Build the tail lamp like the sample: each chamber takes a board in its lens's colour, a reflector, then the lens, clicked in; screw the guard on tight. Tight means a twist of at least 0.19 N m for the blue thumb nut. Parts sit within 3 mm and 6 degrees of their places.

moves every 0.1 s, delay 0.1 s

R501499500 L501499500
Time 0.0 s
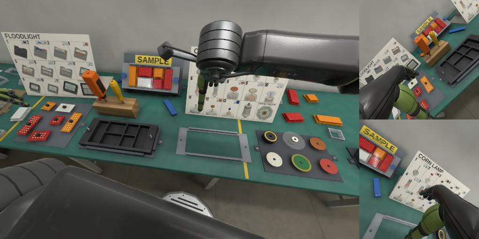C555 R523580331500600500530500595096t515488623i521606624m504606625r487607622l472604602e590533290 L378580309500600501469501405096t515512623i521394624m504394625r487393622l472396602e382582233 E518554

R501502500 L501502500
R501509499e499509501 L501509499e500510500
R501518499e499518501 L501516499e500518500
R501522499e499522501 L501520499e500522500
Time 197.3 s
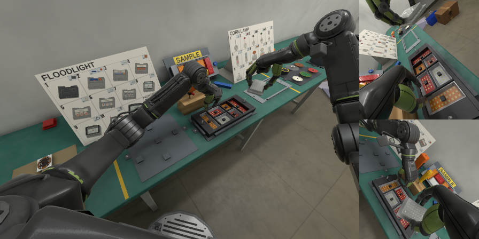C549 R577581365501600499417501556041t515519624i524573625m506575625r490543556l478542551e600564289 L535610368499600502417500445021t515478625i515428626m506456575r490460566l478461559e459590316 E512548

R465540490498517500500 L448499477503501503500
R465541491498517501500 L447499476503501502500
R467541492499517500500 L448499477502500502500
R469539492499516500500 L448500477502500503500
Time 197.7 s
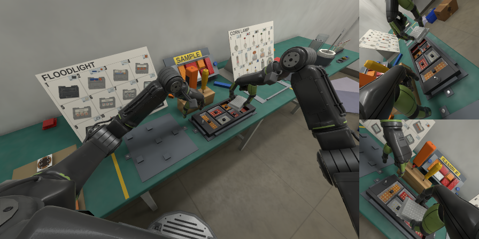C549 R563599361501600497434503575040t514519624i524573626m506576626r490543556l478542551e601581284 L514609358496600508416501445050t515497625i515409625m506456575r490460566l478461559e440598312 E512548

R478533494499512500500 L448500476502501503500
R489523497499507500500 L449499476502501502500
R496512498 L449499477503500502500
R499503499500501501500 L449499477503500502500
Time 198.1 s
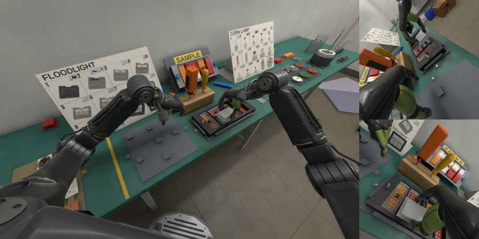C549 R555612359501600495446504584040t514519624i524573626m506576626r490543556l478542551e599591280 L491609349493599512416500445050t515498625i515409625m506456575r490460566l478461559e419600304 E512548

L448500476502500503500
L448500476502500503500
L448500476503500502500e449480455
L450499477503500502500
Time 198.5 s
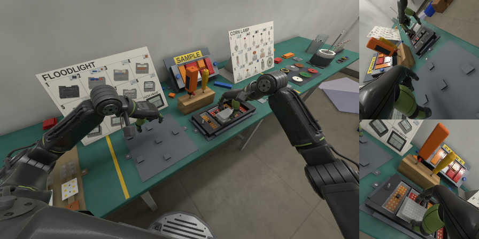C548 R555612359500600496446504584040t514519624i524573626m506576626r490543556l478542551e599592280 L469610339489598517416500445050t515498625i515409625m506456575r490460566l478461559e397596289 E512548

R501499499500500499500t502518496m500488496 L460499481502500502500
R501499499 L470499486e469461467
L476500488501501501500e479471470
L477499489502501501500e490495469
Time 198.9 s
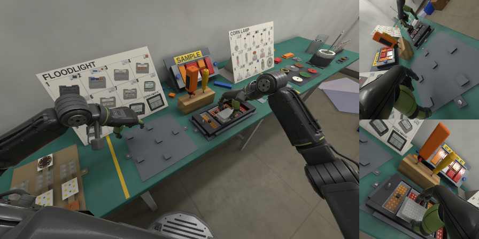C548 R555612359501600495446504584040t515519624i524573626m506576626r490543556l478542551e599592281 L453609332487597520416500446050t515498625i515409625m506456575r490460566l478461559e379582270 E512548

L471499486502500502500e502527462
L464499483502500502500e511541455
L458500480502500502500e514536451
L454500478503500503500e515528450
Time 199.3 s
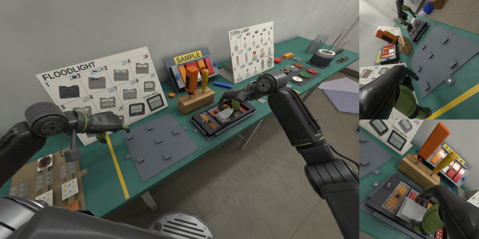C548 R555612359500600495446504584040t515519624i524573626m506576626r490543556l478542551e599592280 L439609326486596524415501447050t515498625i515409625m506456575r490460566l478461559e379589253 E512548

L450500476503500503500
L449499476503500503500
L449499476503500503500
L450500476502500503500
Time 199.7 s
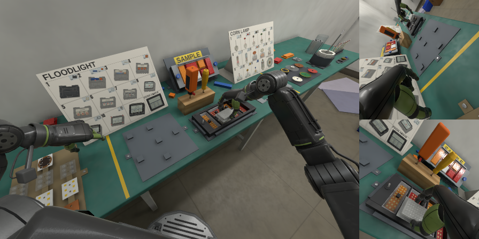C548 R555612359500600495446504584040t515519624i524573626m506576626r490543556l478542551e599592281 L418609317483594529415501447050t515498625i515409625m506456575r490460566l478461559e387600232 E512548

L449500476502500503500
L450500477503500503500
L450501481503500502500
L449501491503500502500
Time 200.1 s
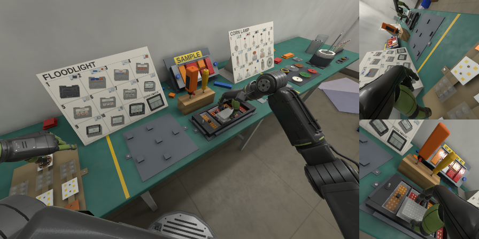C548 R555612359500600495447504584040t515519624i524573626m506576626r490543556l478542551e599592281 L395609307480592534415500447050t515498625i515409625m506456575r490460566l478461559e393602219 E512548

L450500505503500502500
L456500524502500503500
L464500538503500503500e481492534
L469500545503500503500e482493540
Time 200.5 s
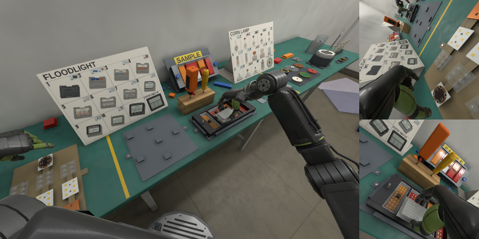C548 R555612359501600496447504584040t515519624i524573626m506576626r490543556l478542551e599592281 L375609313477590538415500448050t515498625i515409625m506456575r490460566l478461559e390600223 E512548

L472499547503500503500e483489539
L472499548504500503500e483484538
L473499547504500502500
Rt503517497 L473500547504500502500
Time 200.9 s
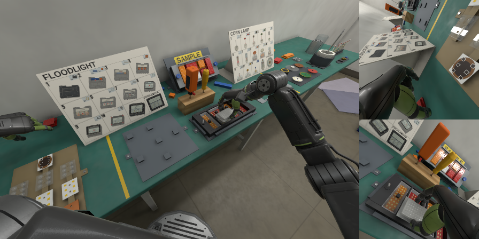C548 R555612359501600496447504584040t515519624i524573626m506576626r490543556l478542551e599591281 L361609332474587542415500448050t515498625i515409625m506456575r490460566l478461559e383595239 E512548

L473501548504500503500
L474503547504500503500
L477507539504500502500
L485513524503500502500
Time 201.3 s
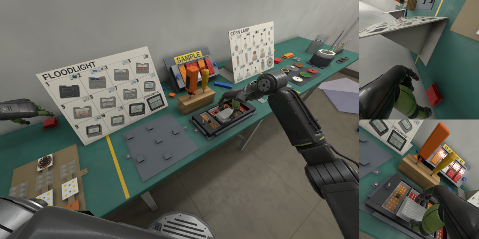C548 R555612359501600495447504584040t516519624i524573626m506575626r490543556l478542551e599591280 L349611353472584546414500448050t515498625i515409625m506456575r490460566l478461559e378585256 E512548

L493515511
L498508504
hold
hold
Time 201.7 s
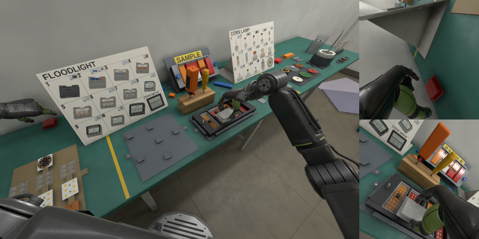C548 R555612359501600495447504584040t516519624i524573626m506575626r490543556l478542551e600591280 L346616358471583548414500448050t515498625i515409625m506456575r490460566l478461559e378582263 E512548

Rt500518496
hold
L501499499
R501499499 L503499499
R502499499 L504498499
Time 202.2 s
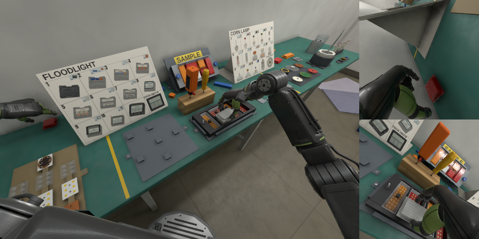C548 R555612359501600495447504584040t515519624i524573626m506576626r490543556l478542551e600592280 L346616358471583548414500448050t515498625i515409625m506456575r490460566l478461559e378582263 E512548

hold
hold
hold
R501500499500500501500
R501502500499501501500
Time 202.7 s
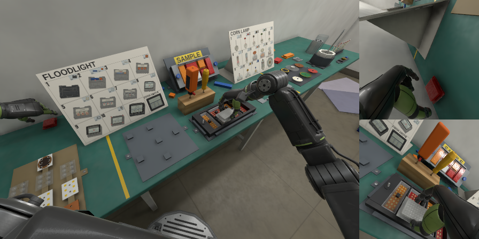C548 R555612359501600495447504584040t515519624i524573626m506576626r490543556l478542551e600591280 L347616358471583548414500448050t515497625i515409625m506456575r490460566l478461559e378583263 E512548

R502504500498501502500
R502505500498501502500
R502505500498501502500
R501504501
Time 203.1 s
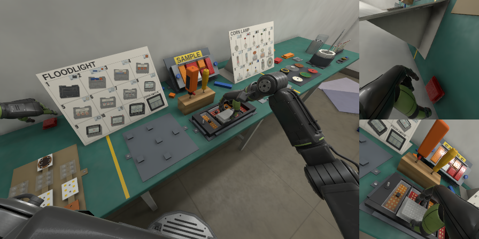C548 R556614360498600493448505585040t515519624i524573626m506576626r490543556l478542551e599592280 L347616358471583548414500448050t515498625i515409625m506456575r490460566l478461559e378583263 E512548

R501503502500500500500
R501503503
R502503503
R502503503
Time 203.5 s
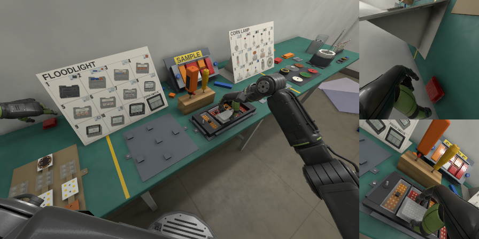C548 R556616361497600492448506585040t515519624i524573626m506576626r490543556l478542551e598592280 L347616358471583548414500448050t515498625i515409625m506456575r490460566l478461559e378583263 E512548

R501503500503500500500
R501503497505500500500
R501504497
R501505498
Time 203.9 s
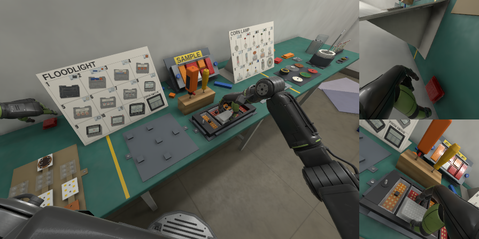C548 R556617361497600496448502585040t515519624i524573626m506575625r490543556l478542551e599594279 L347616358471583548414500448050t515498625i515409625m506456575r490460566l478461559e378583263 E512548

R501507498
R501509498
R501511498
R501513498 L501499500
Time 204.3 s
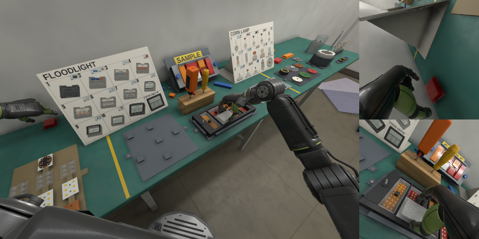C548 R556618362497600498448500585040t515518624i524572625m506575625r490543556l478542551e599595279 L347616358471583548414500448050t515497625i515409625m506456575r490460566l478461559e378583263 E512548

R501515498
R501518498i499493498m500491498
R502519498
R501500501500500500500
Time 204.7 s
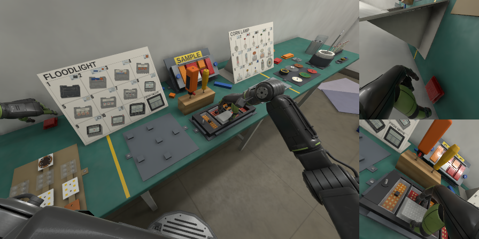C548 R556618362497600499448499585041t515517624i524572625m506574624r490543556l478542551e599595279 L347616358471583548414500448050t515498625i515409625m506456575r490460566l478461559e378583264 E512548

hold
hold
hold
hold
